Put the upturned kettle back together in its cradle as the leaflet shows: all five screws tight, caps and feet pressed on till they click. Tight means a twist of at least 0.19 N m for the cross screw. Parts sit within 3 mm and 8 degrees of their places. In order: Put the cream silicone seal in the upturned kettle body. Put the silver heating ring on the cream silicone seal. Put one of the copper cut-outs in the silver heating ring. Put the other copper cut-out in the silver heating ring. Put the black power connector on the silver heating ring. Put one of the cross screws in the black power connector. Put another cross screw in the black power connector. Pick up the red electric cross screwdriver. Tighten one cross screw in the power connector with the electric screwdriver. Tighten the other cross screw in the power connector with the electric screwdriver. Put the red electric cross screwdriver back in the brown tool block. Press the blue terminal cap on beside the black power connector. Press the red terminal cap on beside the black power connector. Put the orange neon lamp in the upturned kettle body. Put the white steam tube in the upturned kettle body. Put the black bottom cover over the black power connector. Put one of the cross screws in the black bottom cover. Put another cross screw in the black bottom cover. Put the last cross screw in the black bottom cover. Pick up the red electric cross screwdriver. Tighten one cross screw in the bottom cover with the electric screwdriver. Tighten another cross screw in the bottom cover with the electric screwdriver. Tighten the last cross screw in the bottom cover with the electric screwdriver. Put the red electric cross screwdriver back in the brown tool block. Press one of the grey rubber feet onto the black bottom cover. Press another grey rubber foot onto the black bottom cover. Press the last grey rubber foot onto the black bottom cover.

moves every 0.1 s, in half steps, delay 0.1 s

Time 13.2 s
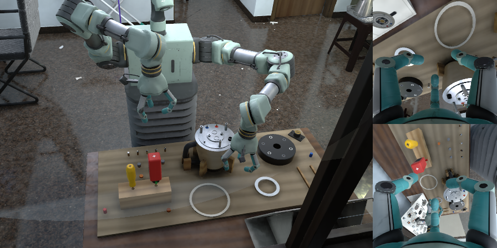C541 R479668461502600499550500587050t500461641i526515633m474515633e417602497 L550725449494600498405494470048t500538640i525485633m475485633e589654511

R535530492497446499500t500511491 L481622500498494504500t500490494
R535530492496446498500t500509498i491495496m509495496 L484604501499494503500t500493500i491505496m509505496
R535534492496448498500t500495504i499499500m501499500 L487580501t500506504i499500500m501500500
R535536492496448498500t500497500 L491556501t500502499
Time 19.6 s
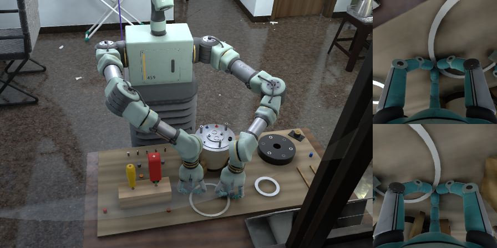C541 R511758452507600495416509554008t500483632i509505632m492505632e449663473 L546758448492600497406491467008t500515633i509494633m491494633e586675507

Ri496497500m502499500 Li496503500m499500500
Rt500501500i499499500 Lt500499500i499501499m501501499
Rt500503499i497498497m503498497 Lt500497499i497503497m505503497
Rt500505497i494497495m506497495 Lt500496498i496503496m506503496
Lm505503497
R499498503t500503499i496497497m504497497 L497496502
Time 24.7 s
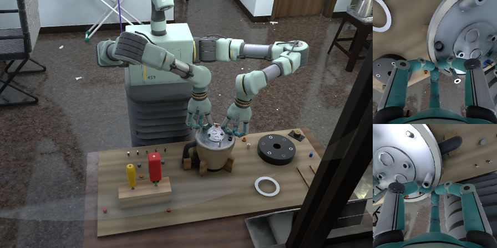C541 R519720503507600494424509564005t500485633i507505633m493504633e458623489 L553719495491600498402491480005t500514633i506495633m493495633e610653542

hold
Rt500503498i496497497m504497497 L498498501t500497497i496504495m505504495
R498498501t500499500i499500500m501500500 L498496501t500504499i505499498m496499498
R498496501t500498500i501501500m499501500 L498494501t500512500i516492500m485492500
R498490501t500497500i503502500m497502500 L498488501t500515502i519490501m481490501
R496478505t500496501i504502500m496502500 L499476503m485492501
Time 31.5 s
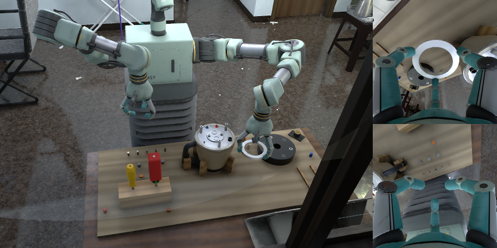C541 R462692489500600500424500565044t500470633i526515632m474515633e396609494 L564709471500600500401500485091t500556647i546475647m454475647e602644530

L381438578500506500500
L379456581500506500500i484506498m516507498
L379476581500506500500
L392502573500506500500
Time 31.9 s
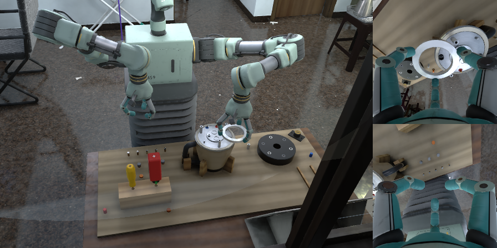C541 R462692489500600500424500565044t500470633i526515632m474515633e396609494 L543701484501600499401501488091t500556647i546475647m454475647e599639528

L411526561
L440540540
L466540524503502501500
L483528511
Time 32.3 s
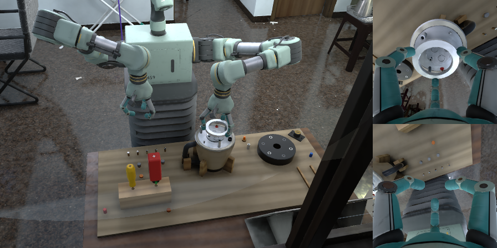C541 R462692489500600500424500565044t500470633i526515632m474515633e396609494 L534707490501600500401501490091t500556647i546475647m454475647e596641523

L494514506
hold
hold
hold
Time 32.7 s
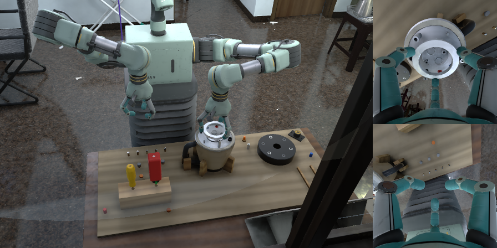C541 R462692489500600500424500565044t500470633i526515632m474515633e396609494 L534708490501600500400501490091t500556647i546475647m454475647e595642522

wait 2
L501510502
L501522502
L501530502e501514494
L499530503
L499526503
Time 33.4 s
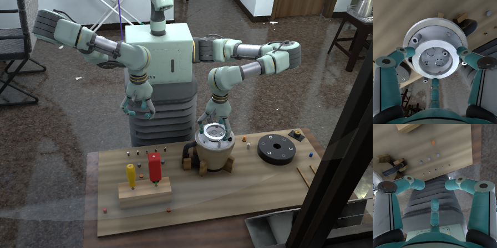C541 R462692489500600500424500565044t500470633i526515632m474515633e396609494 L534712490500600500400500490091t500556647i546475647m454475647e596644521

L498522504
L499514503
hold
hold
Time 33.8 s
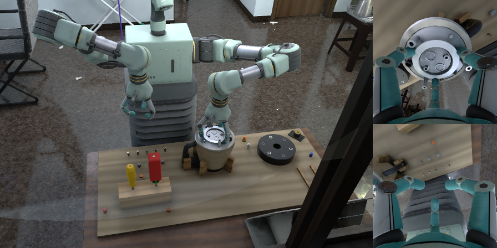C541 R462692489500600500424500565044t500470633i526515632m474515633e396609494 L534715490501600500400501490091t500556647i546475647m454475647e596646521

hold
Lt500496500i492502500m508503500
L498496501t500499500i499500500m500500501
Lt500502500i501499500m499499500
L498494501t500503500i502499500m498499500
L499482503t500504500i503498500m497498500
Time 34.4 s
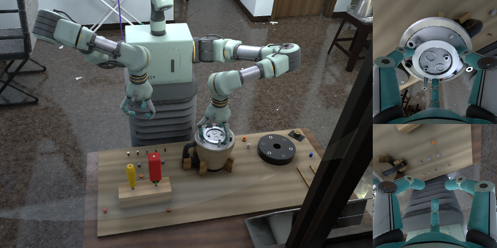C541 R462692489500600500424500565044t500470633i526515632m474515633e396609494 L534715490501600500400501490096t500559647i548474647m451473647e596645521

L498468501t500504500i506496500m495497500
L493448493t500501500m496497500
L488436481i503497500
L484434470
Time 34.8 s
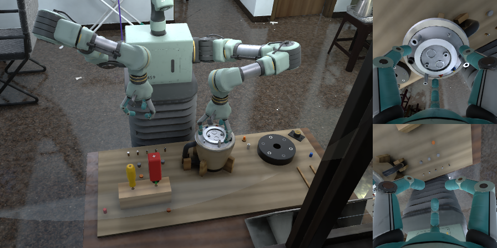C541 R462692489500600500424500565044t500470633i526515632m474515633e396609494 L533709489500600500400500490105t500561647i553470647m448471647e595642521

L481440467
L484452470
L488464477
L491476486
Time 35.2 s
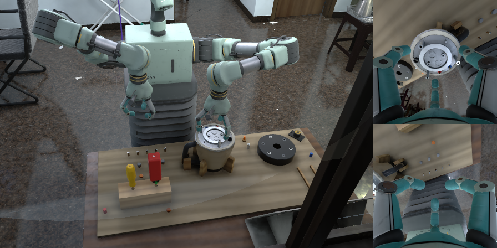C541 R462692489500600500424500565044t500470633i526515632m474515633e396609494 L531701484501600500400501490105t500561647i553470647m447470647e591637519

hold
hold
hold
hold
hold
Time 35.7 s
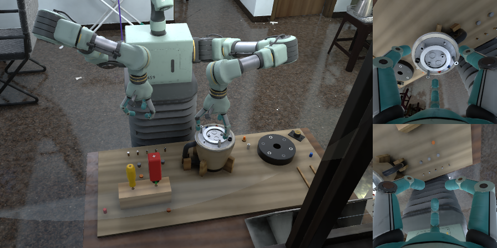C541 R462692489500600500424500565044t500470633i526515632m474515633e396609494 L531700483501600500400501490105t500561647i553470647m447470647e590636519

hold
L499500503
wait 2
L494490487t500490500i493504500m506503500
L485478469501502502500t500487500i490506500m509505500
L471464440501504502500i490506500m509505500
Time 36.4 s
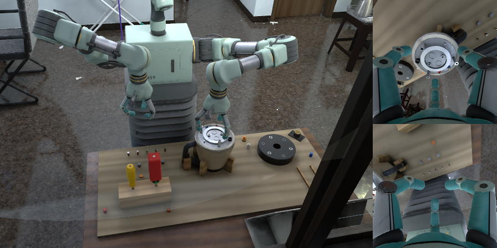C541 R462692489500600500424500565044t500470633i526515632m474515633e396609494 L530699480500600501400500491088t500550647i546474647m454474647e589636518

L458454415502508503500i490506499m510505500
L446450397502508503500t500498499i490506494m510505495
L440452386503510505500t500496500i490506491m510506492
L434460381502510506500t500490493i489506487m511506487
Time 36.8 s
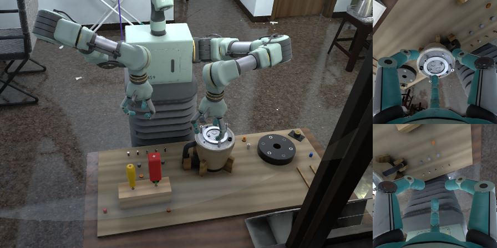C541 R462692489500600500424500565044t500470633i526515632m474515633e396609494 L522692464498600503400498495065t500545646i532482640m467481641e579632510

L430472378502510506500t500488490i492505491m509505490
L427490378502510506500t500488487i496502495m504502494
L425508382500510504500t500492493i501499500m499500500
L425534389500510504500t500498501i497501498m502501499
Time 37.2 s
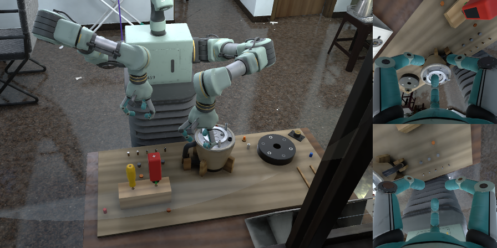C541 R462692489500600500424500565044t500470633i526515632m474515633e396609494 L512690445495600505400495500047t500531634i527484633m472484634e560633500

L427558399499510506500t500505504i499501500m502501499
R499498503 L431582413499510506500t500501499
L437602431499508506500t500498497i499500500m502501499
L445618450499506503500t500495496i495503498m505503498
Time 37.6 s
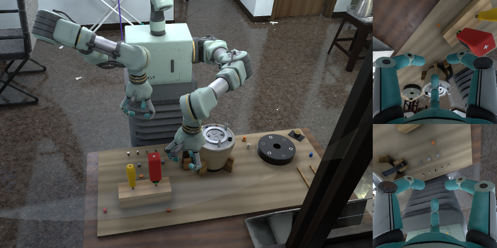C541 R461692489500600500424500565044t500470633i526515632m474515633e396609495 L501703431493600506400492505044t500532634i525485632m475486632e542643490

L450628466499504503500t500497498i499500500m500500501
L458636479498504501500t500499498i498501499m502501499
L463638490i502499501m498499501
L469638500498502501500i502499501
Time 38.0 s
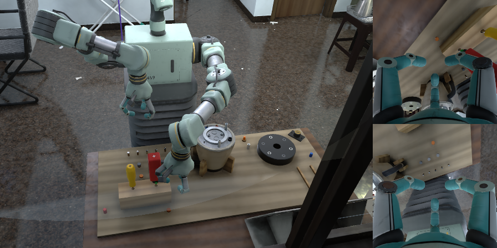C541 R461692489500600500424500565044t500470633i526515632m474515633e396609495 L495721427492600506401492507040t500530632i523486632m476486632e532657486

L474636507t500500501m498499501
L480622513
L484606515
L488580515
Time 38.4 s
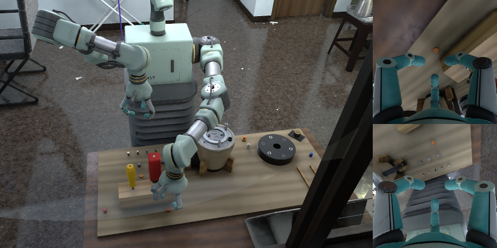C541 R461692489500600500424500565044t500470633i526515632m474515633e395609495 L490743427492599506401491508042t500530633i525485633m475486633e529670486

L491558513
L496532509
hold
hold
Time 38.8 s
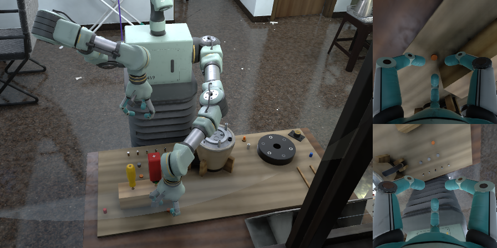C541 R461692489500600500424500565044t500470633i526515632m474515633e395609495 L489749428492599506401491508042t500530633i525485633m475486633e528675486

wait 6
L503496505
L504496507
hold
L503496505
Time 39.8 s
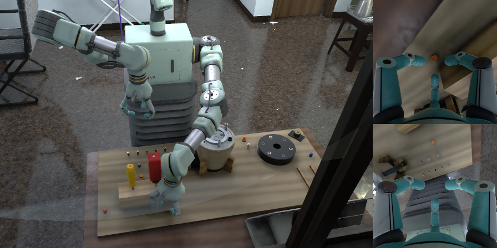C541 R461692489500600500424500565044t500470633i526515632m474515633e395609495 L490749429492599506401491508042t500530633i525485633m475486633e529674486

hold
hold
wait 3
L499518506t500490500i493504500m507504500
L496536505t500487500i490506500m511506500
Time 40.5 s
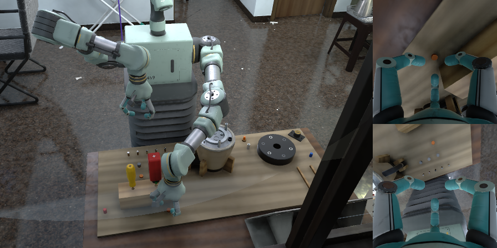C541 R461692489500600500424500565044t500470633i526515632m474515633e395609495 L490749429492599506401491508042t500529633i525485633m475486633e529675486

L496548505t500488500i489506500m511506500
L498544504t500491500i489506500m511506500
L500528504t500492500i495503500m505503500
Lt500498499i495503499m505503499
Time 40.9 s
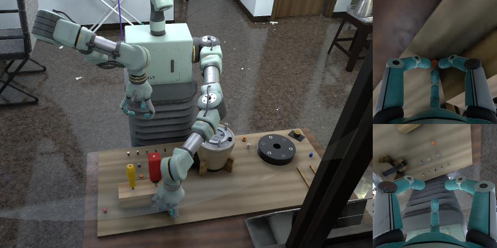C541 R461692489500600500424500565044t500470633i526515632m474515633e395609495 L489756429492599506401491508012t500514633i512493633m488493633e526680486

Lt500501499i498501499m502501499
Lt500500498i496503497m504503497
Lt500498498i495503497m505502497
L500500504m505502497
Li495502497
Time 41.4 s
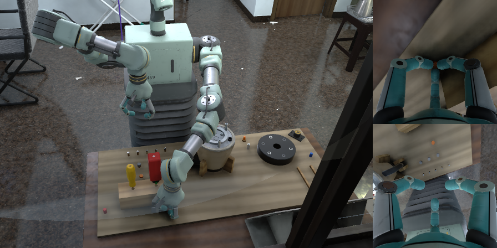C541 R461692489500600500424500565044t500470633i526515632m474515633e396609494 L489757429492600505401491508010t500514632i511494633m489494632e526680486

hold
Lt500497498i494503496m506503496
Lt500496498i493503496m507503496
hold
Lt500496497i492504495m508504495
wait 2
R501516494500502500500t500501500m501500499 L500484504
R499538487500506500500e510518482 L500464504
R497572473500510500500 L507430500
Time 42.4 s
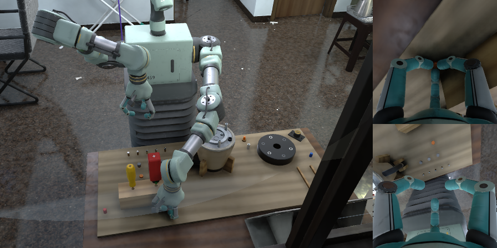C541 R461693489500600500424500565044t500470633i526515632m474515633e396610494 L489756429492599506401491508009t500514632i511494632m489495632e526679486

R496596464500514500500 L514400496
R497618457500516500500 L521376496501496502500
R496628453500518500500 L528364499501492502500
R497636450498518501500 L534358509500484500500
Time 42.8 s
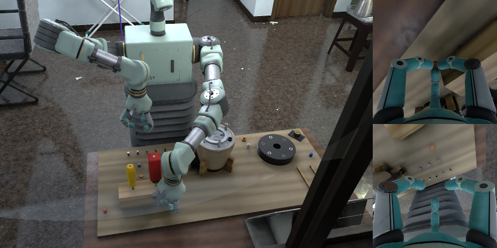C541 R461708483500600501429500570043t500471633i526515632m475515632e399619486 L491742428491599505401491507009t500514632i511494632m489495632e531668486

R495636451498518501500 L543358520501478497500
R495636451497518499500 L550362534501470497500
R496632456499518498500e510610449 L557372549502464499500
R496622460499516498500e505608456 L561388563500456500500
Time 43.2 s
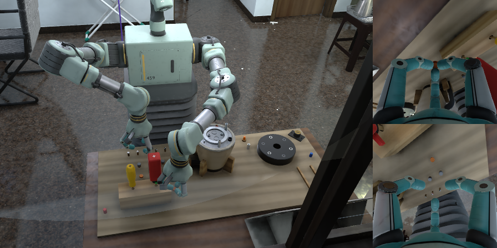C541 R460729475500600500436499577043t500471633i526515632m475515632e402634477 L497721430492600504400492495009t500514632i511494632m489495632e542653488

R497606466499512498500e506598465 L564406571500452500500
R498582475498508501500e500586474 L564428578501450497500
R499558484498506501500e498568482 L563444581501450497500
R498534494e491550489 L560460583502450499500
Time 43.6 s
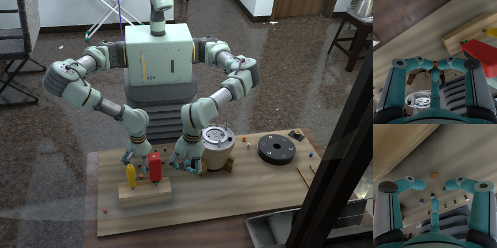C541 R460746469500600501441499581043t500471633i526515632m475515632e402648472 L507706441491600501405492470009t500514632i511494632m489495632e559643495

Re494530494 L560470583500450500500
L557482587500448500500
L557488587500448500500
L556498588500448500500
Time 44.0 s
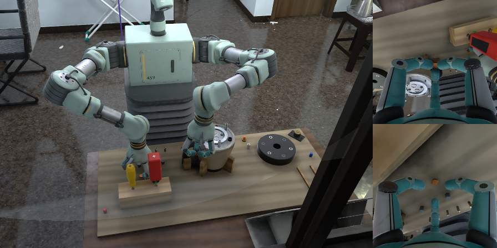C541 R460749468500600500442500582043t500471633i526515632m475515632e401651472 L516702453492600499416492446009t500514632i511494632m489495632e574640504

L556504588501450502500
L552510590501450502500
L552514590501450502500
L549520589501450502500
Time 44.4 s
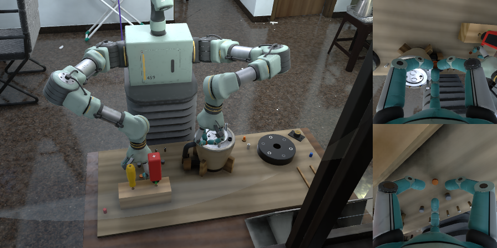C541 R460749468500600500442500582043t500471633i526515632m475515632e401651472 L524703467491600496434491425009t500514632i511494632m489495632e587642513

L548524588501450502500
L544528581501456502500
L538530571501462502500
L529528553500472500500
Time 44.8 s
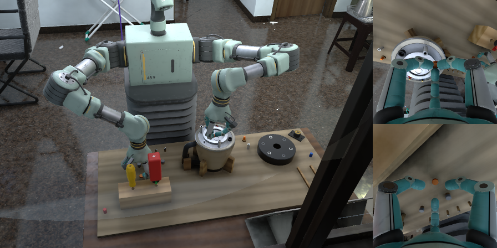C541 R460749468500600500442500582043t500471633i526515632m475515632e401651472 L532708481492599494458491410009t500514632i511494632m489495632e597646522

L517526539500480500500
L509518522500488500500
Li493505495m507504495
hold
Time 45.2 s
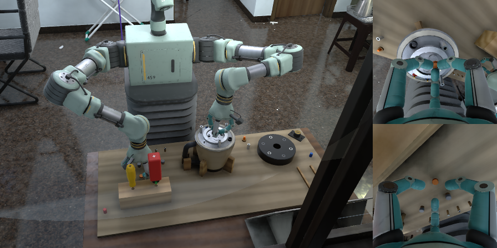C541 R460749468500600500442500582043t500471633i526515632m475515632e402651472 L534711486492599493466490406009t500514632i511494632m489495632e600648525

hold
hold
hold
L499496503
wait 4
L496498500
hold
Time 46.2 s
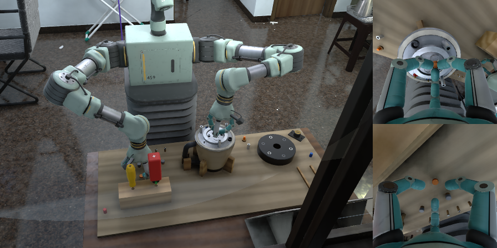C541 R460749468500600500442500582043t500471633i526515632m475515632e402651472 L535711486492599493466491406009t500514632i511494633m489495632e600648525

hold
hold
L498498501
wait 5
L499508503
L499516503
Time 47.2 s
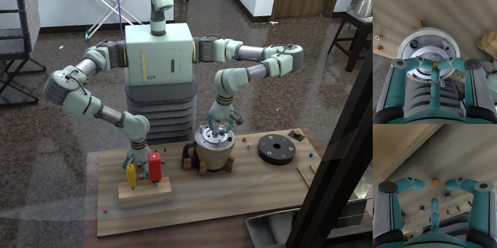C541 R460749468500600500442500582043t500471633i526515632m475515632e402651472 L534712486492599493466491406009t500514632i511494633m489495632e600649525

L499524503
L499524503
L499520503
L499516503
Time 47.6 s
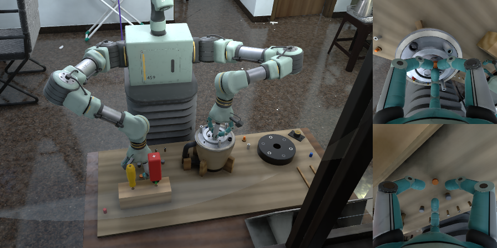C541 R460749468500600500442500582043t500471633i526515632m475515632e402651472 L534716486492599493466491406009t500514632i511494633m489495632e600651524

hold
hold
hold
L498500501
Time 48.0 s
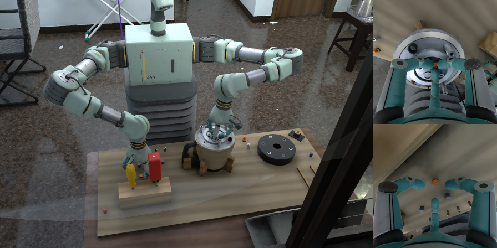C541 R460749469500600500442500582043t500471633i526515632m475515632e402651472 L534717486492599493466491406009t500514632i511495632m489495632e600652524

hold
hold
hold
hold
R501498502 Lt500495497i494505495
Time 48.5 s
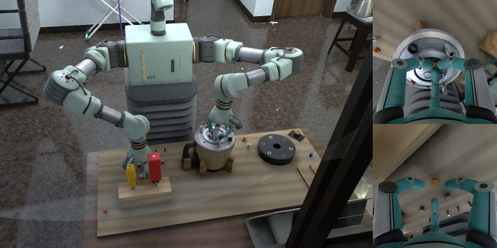C541 R460749468500600500442500582043t500471633i526515632m475515632e402651472 L534717486492599493466491406009t500514632i511495632m489495632e600652524

hold
hold
hold
hold
R498518501t500509500i493496500m507496500 Lt500497498i497503498m503502498
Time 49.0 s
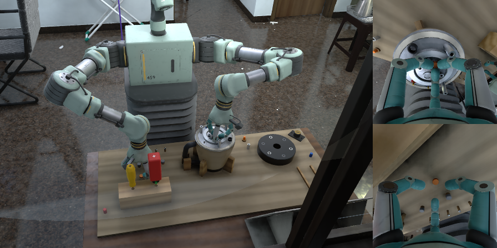C541 R460749468500600500442500582043t500471633i526515632m475515632e402651472 L534717486492599493466491406009t500514632i511495632m489495632e600652524

R498536501t500513500i490494500m510494500 L498498501t500499500i499500500m501500500
R497548502t500511500i490494500m510494500 Lt500502500i501499500m499499500
R498544501499500498500t500509500i490494500m510494500 L498496501t500503500i503498500m497498500
R499530503t500507500i491495500m504497500 L498488501
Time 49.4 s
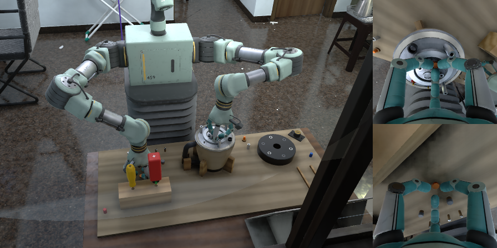C541 R460755468500600500442499582017t500484633i515509633m485509633e403656471 L534717486492599493466491406012t500516632i512494632m488494632e600652524

Rt500501500i496498500m504497500 L498478504t500501500m497498500
Rt500500499m501499500 L498466504
Rt500500498i498499498m504498498 L499462503i501499500
Rt500502498i495498497m505497497 L498466501
